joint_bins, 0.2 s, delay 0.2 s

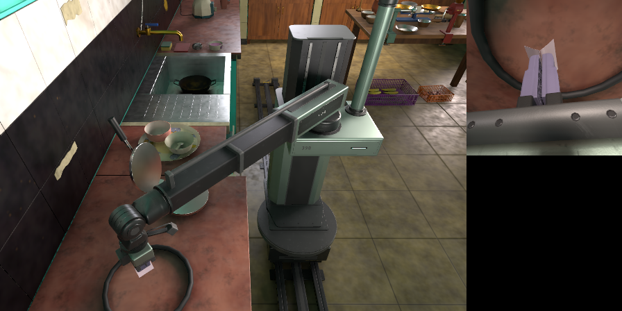R joints 46 216 216 0 -90 4, 624 -603 61, 0 0 -100, 77 64 0, 2. Torso joints 549. Base. Camera 1083 -351 840, -76 0 -65, 0 100 0

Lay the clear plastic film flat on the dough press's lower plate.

128 128 128 128 128 128 14 127 128 128 128
